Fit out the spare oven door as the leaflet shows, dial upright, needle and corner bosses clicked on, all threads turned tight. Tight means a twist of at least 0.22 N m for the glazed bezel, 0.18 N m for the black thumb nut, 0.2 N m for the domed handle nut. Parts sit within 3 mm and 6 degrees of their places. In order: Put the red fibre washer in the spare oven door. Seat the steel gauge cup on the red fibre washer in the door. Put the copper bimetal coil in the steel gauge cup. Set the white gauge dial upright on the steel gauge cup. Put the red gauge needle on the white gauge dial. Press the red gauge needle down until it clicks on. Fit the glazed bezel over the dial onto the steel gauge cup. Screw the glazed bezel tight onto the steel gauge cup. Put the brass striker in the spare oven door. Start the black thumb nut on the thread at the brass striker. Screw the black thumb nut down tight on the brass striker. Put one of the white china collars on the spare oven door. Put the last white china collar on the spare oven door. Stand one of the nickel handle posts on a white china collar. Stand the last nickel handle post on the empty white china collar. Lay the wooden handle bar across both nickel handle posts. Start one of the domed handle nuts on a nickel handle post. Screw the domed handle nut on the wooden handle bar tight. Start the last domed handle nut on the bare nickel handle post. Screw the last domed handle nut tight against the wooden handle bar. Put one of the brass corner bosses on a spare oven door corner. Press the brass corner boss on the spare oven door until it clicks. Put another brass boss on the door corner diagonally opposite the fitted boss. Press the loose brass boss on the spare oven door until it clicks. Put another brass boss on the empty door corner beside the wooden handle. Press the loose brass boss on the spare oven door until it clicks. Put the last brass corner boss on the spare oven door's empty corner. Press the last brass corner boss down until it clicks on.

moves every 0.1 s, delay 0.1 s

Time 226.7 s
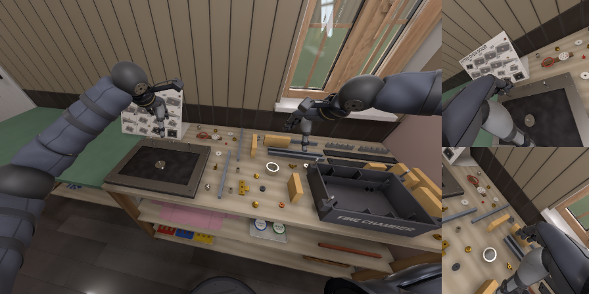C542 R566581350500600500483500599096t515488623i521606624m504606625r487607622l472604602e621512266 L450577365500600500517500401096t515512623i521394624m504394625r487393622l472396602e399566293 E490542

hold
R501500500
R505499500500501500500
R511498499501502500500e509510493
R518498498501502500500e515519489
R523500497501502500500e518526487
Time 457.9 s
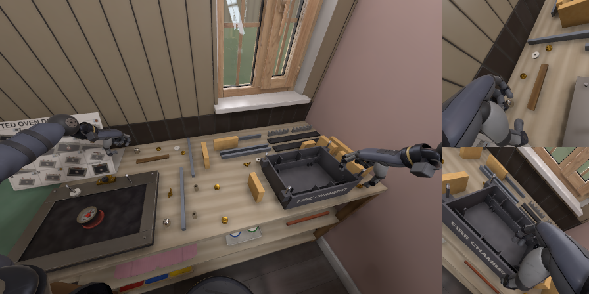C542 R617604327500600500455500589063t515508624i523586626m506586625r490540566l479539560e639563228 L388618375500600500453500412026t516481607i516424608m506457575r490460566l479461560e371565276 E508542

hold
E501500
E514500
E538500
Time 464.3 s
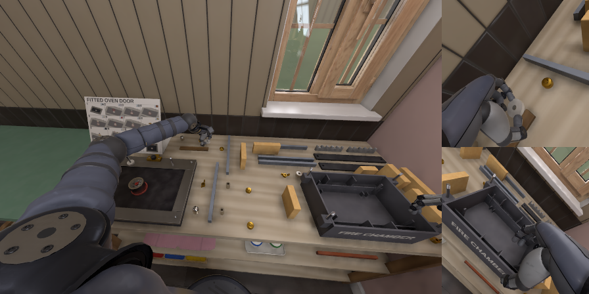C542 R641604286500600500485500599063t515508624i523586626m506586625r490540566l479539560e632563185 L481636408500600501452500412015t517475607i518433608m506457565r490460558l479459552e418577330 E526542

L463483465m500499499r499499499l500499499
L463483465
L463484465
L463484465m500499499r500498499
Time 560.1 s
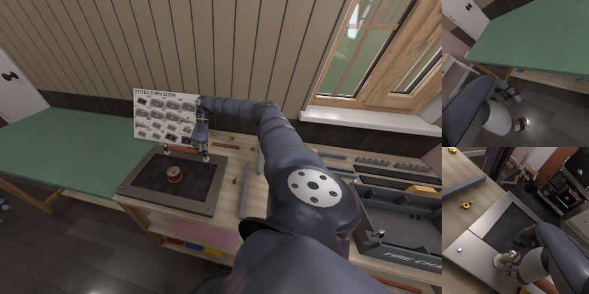C542 R482625382500600500484500401022t515527624i524565626m506564626r490540566l479540559e540564357 L336612300500600500560500420030t515476625i524431625m506431626r490460566l479461560e382574207 E449542

Rt501507498i499495498m500496498
R500500500t502519494i499487497m500489496r500500498l500500498
Rt502523491i498485495m500486494r500500497
R500500500500513500500r500500497l501500497
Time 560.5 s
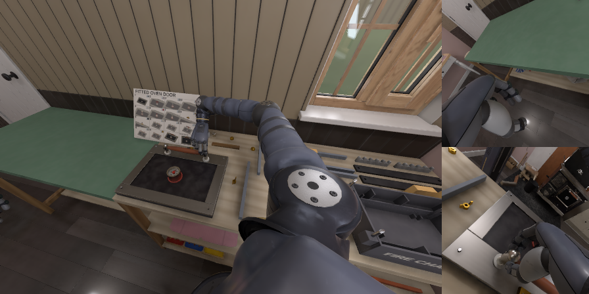C542 R482626382500600500484500401018t515530624i524564625m506563625r490540565l479540559e540564357 L336612300500600500560500420030t515476625i524431625m506431626r490460566l479461560e382574207 E449542

R500500500501533500500t502524491i497485495m499486494r500500497
R501500500501546500500t503525491r500500497l501501498e544495494
R501499500500550501500t503527489i497485495m499486494r500500497l500500498
R500499500500550501500t504531487i497483494m500485493r500500497l500500498
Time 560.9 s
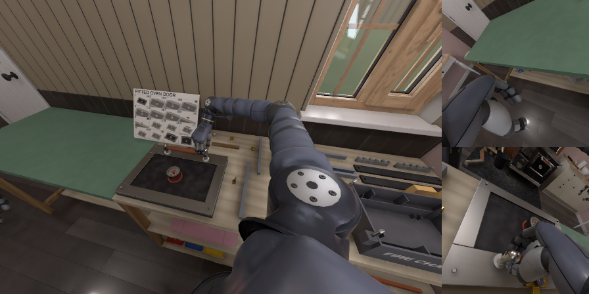C542 R482625382501600500439500421017t515530624i524563625m505561625r490540561l479540555e550563356 L335612300500600500560500420030t515476625i524431625m506431626r490460566l479461560e382574207 E449542

R500500500501550500500t504534485i497482493m500484492l500500498
R500499500501548500500r500501498l500501498
R500499499500544500500t504533485l500501498
R500500499500541500500
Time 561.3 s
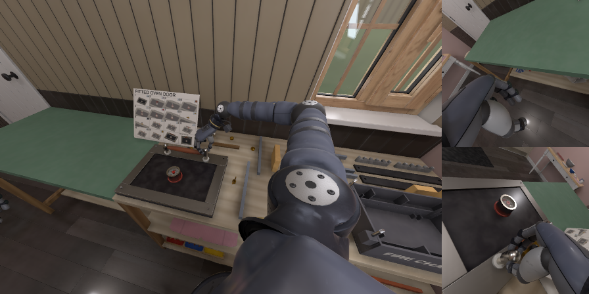C542 R482625382501600500402501481016t514531624i525562625m505561625r491540558l479541553e569560349 L335611300500600500560500420030t515476625i524431625m506431626r490460566l479461560e382574207 E449542

R500500500500538500500r499501499l500501499
R499500499500535500500
R499500499500534500500
R499500500500534500500t506533485i496482493r500501499l500500499
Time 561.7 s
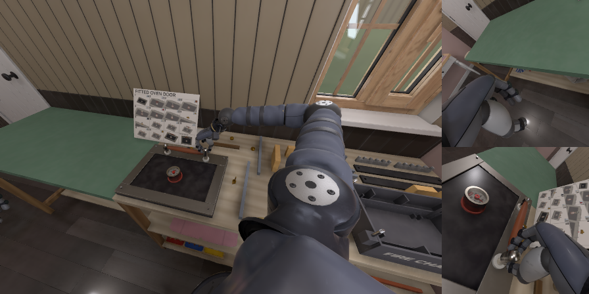C542 R482625382500600500406500534015t513531624i525562625m505561625r490541557l478542551e577558345 L335611300500600500560500420030t515476625i524431625m506431626r490460566l479461560e382574207 E449542

R499500500500535500500
R499499500500537500500
R499499500500541500500e484501510
R498499500500545499500
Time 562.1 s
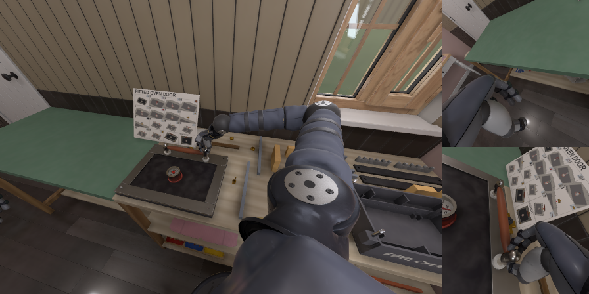C542 R482625382500600500430500572015t513531624i525562625m505561625r490542556l478542551e576559345 L335611300500600500560500420030t515476625i524431625m506431626r490460566l479461560e382574207 E449542

R498499500500548499500
R499499500500550499500t508533485r500501499
R499499501500551499500e454505517
R499499501500552499500
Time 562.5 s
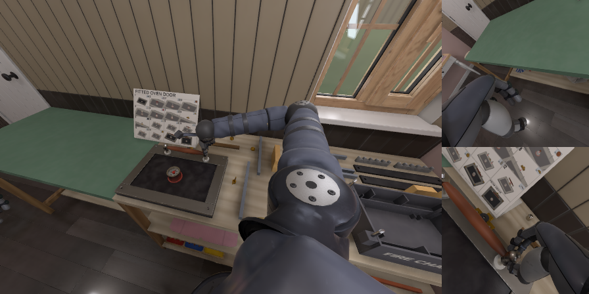C542 R482626381499600500501500600015t511531623i526561625m505562625r490543556l478542551e564561351 L335612299500600500560500420030t515476625i524431625m506431626r490460566l479461560e382574207 E449542

R499499501500552499500t511533485
R500499500500548499500
R500499499499531499500t516533485m500482492
R499499499499513499500
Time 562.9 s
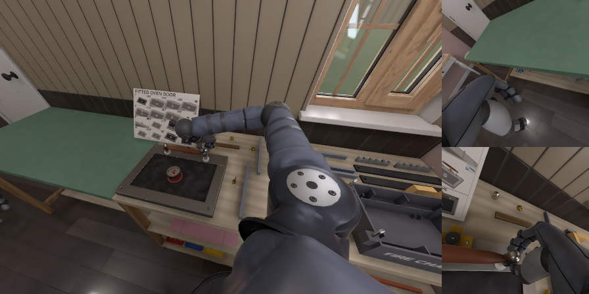C542 R482626382499600501564500577014t506532623i525560624m505562625r490543556l478542550e547564356 L336612299500600500560500420030t515476625i524431625m506431626r490460566l479461560e382574207 E449542

Rt518533485
hold
Rt520533484i495484493
Rt516526490i496487495m500485493
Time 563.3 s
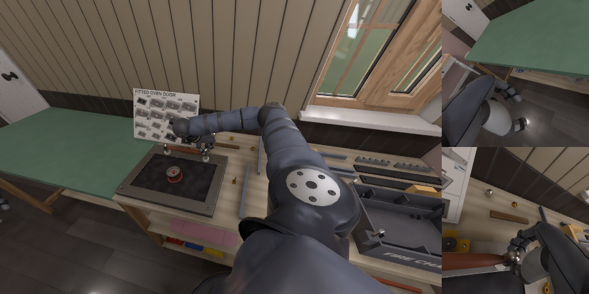C542 R482626382500600501568500573014t507532623i525560624m506562625r490543556l478542550e544564356 L335611299500600500560500420030t515476625i524431625m506431626r490460566l479461560e382574207 E449542

Rt506509498i499496499m500495498
Rt499499500i501500500m500501500
Rt500498500i501501500m499502500
Rt500497500i501503500m499503500
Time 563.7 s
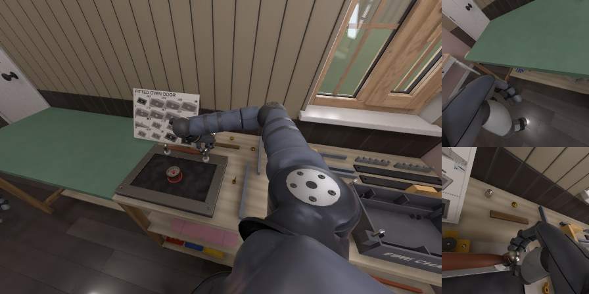C542 R482625382500600501568500573018t506530623i525561625m506564626r490543556l478542550e544564356 L335611300500600500560500420030t515476625i524431625m506431626r490460566l479461560e382574207 E449542

Rt501496500i500504500m500503500
Rt504489501i500513500m500511500r500498504l500499504
Rt506490501i499511500m500511499r500499503l500499503
Rt506494501i498507500m500506499r500498507l501498506
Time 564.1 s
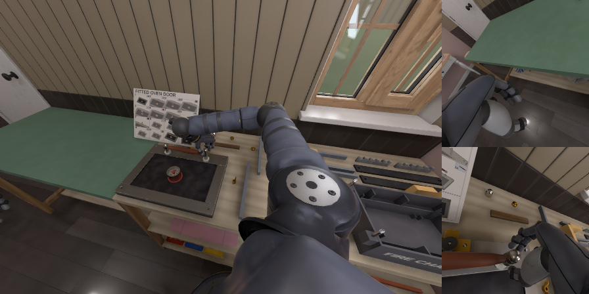C542 R482625382500600500569500573034t509522624i526571625m506572626r490542558l478541552e544564357 L336612300500600500560500420030t515476625i524431625m506431626r490460566l479461560e382574207 E449542

Rt504498500r500499504l500500503
R501498500t503500500l500500503
R500489500r500500502l500500502
R500479503500499500500r500500502
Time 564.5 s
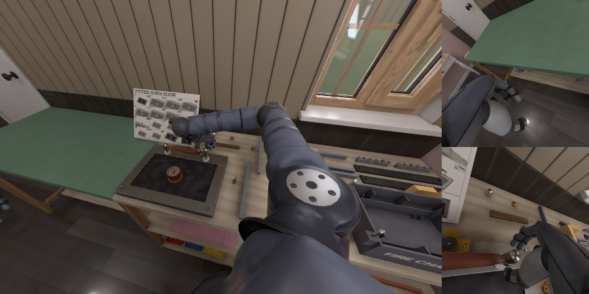C542 R482625382500600500569500573041t514519624i524575625m506576625r490540562l478540557e544564357 L336612300500600500560500420030t515476625i524431625m506431626r490460566l479461560e382574207 E449542

R502476515500493500500r500500502
R505480529500487500500r500500502l501500501e513487499
R507491541500480500500r500500502
R507502549500475500500
